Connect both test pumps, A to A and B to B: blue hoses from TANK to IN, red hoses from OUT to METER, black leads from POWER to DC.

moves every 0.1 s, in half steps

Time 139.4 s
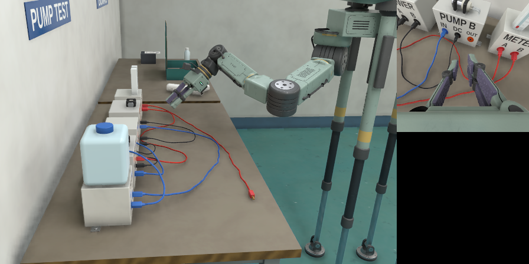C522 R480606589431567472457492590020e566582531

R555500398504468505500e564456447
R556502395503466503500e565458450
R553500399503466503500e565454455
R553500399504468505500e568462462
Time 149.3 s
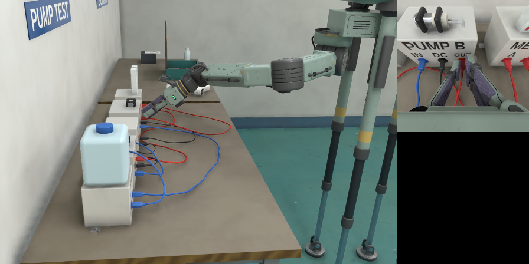C522 R455615587420559493492500600011e567563528

R504500500
hold
R504502500500498500500
hold
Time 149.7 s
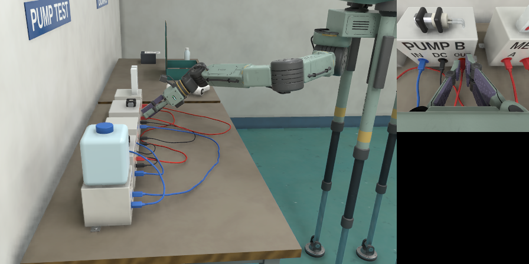C522 R455615587420559493491500600011e567563528

hold
R500500500500500500500
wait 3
R502500499500500500510
R502500499500500500509
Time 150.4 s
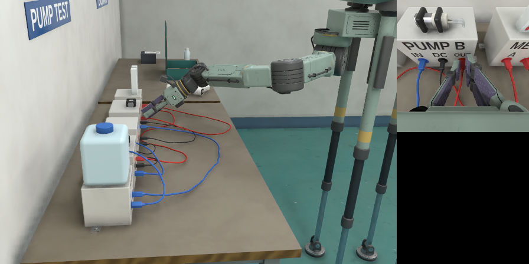C522 R455615587420559493491500600013e567563528

hold
hold
hold
R510492502499500498500
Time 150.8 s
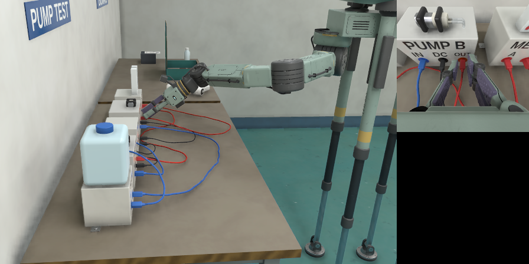C522 R455615587420559493491500600020e567563528

R524482500
R540468482
R548462456
R543468430501498502500e569476459
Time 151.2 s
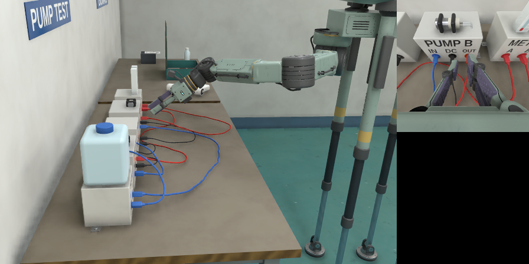C522 R464609581420559493491500600020e574559524

R531482409e579484457
R520496399500498504500e577492462
R513500393e574494469
R509504395499500503500e564492477
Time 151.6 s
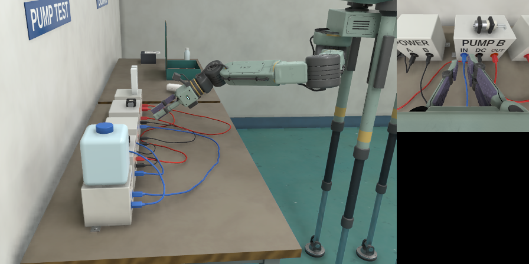C522 R468608561419557492490500600020e589557516

R508504393499500503500e560492482
R506506398500500504500e554496484
R504510403e541502488
R496518434501498502500e519510494
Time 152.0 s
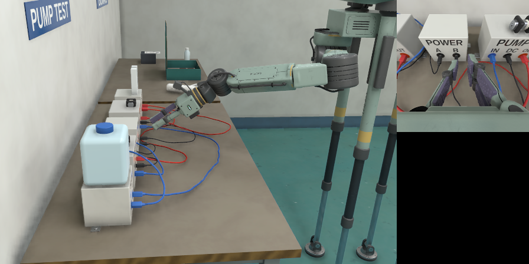C522 R468609543417556492490500600020e600556512

R488520459e504510498
R489518485
R496508495
hold
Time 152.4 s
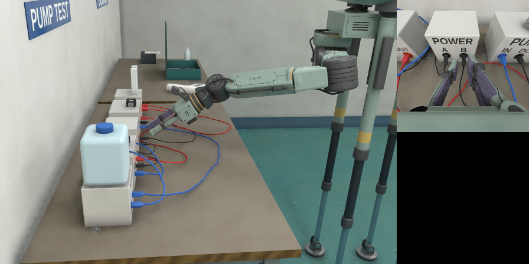C522 R467612537417555491489500599020e600558512

R501500502
hold
hold
R491512500
R481524498
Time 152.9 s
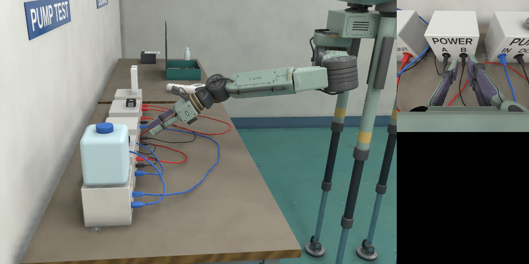C522 R466612537417555491489500599020e600558512

R477534497
R479530498
R487518500
hold
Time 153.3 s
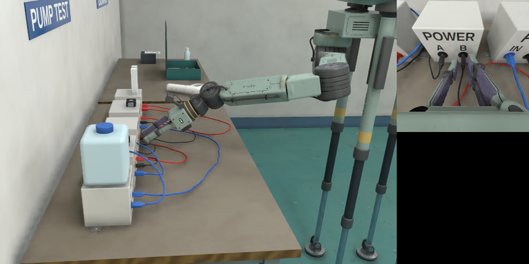C522 R462618537417555491489500599020e596563513

hold
R500500500500500500480
hold
hold
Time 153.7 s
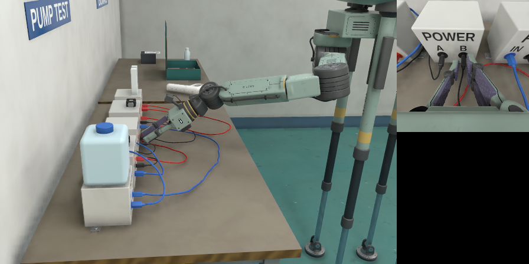C522 R462618537417555491489500599012e596564513

hold
hold
hold
hold
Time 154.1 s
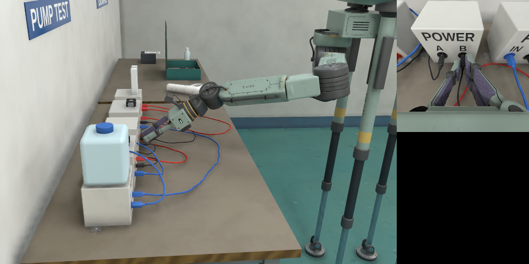C522 R462618537417555491490500599009e596564513

hold
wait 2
R495500498
R486500498
R479500497499500498500
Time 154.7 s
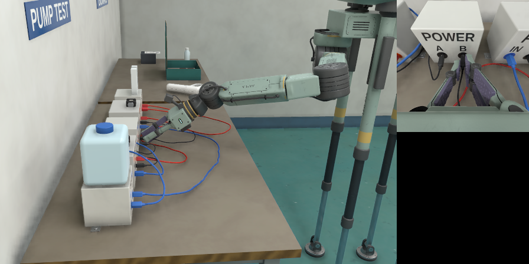C522 R462618537417556492490499599009e595563514

R474500496
R479502498
R481502498e485494505
R492500497500500500500e496488502
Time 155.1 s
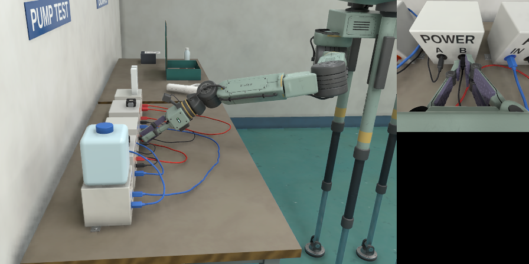C522 R461618537418557492490500599009e594562514

R503500497499500498500
R505500498499500498500
hold
hold
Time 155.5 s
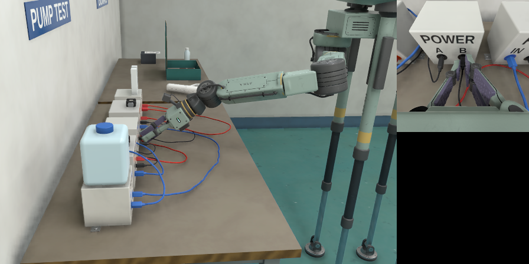C522 R461618537418557492490500599009e594560514

R500500500500500500500
hold
hold
hold
R500500500
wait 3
R500500500500500500511
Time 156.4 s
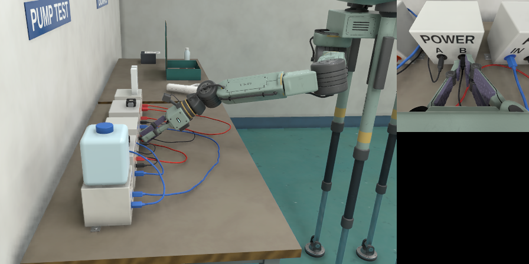C522 R461618537418557492490500600009e594561514

hold
hold
hold
hold
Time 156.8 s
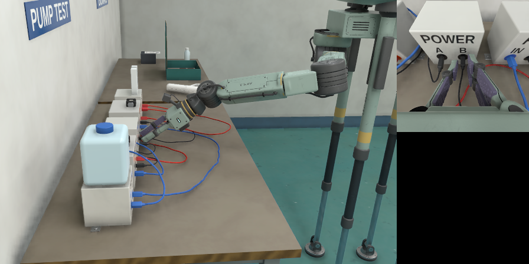C522 R461618537418557492490500600020e594561514

R507494501
R520484500
R535468495
R547456487
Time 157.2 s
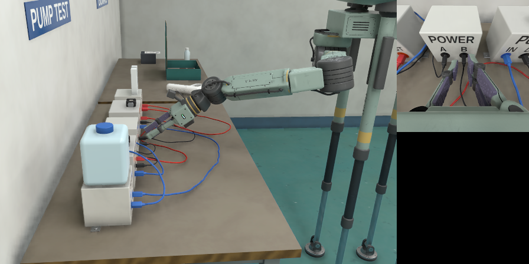C522 R466614536418557492490500599020e597558513

R541460466e551456492
R522476442499500503500e540466495
R499498441500500504500e514492498
R488516464e497510499
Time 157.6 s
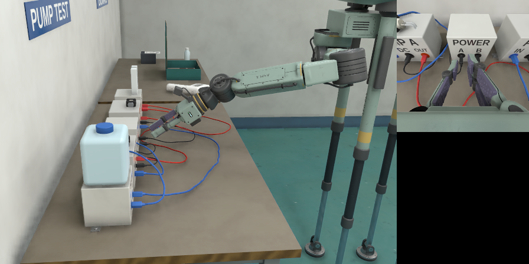C522 R470609527417556492490500599020e605552512

R487518486
hold
hold
hold
R498502501
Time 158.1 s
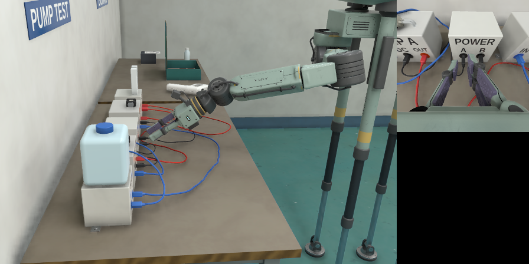C522 R468612525417555492490500599020e604554512

R489514501
R482524499
R478532499
R479530497
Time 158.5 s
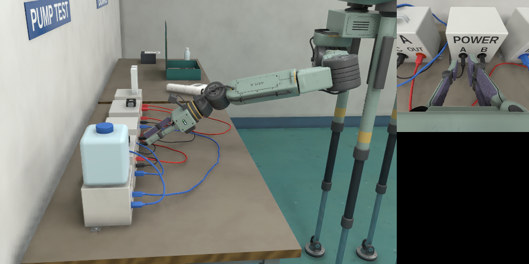C522 R465616525417555492490500600020e601558512

R487518500
R496506500
hold
R502500499500500500480
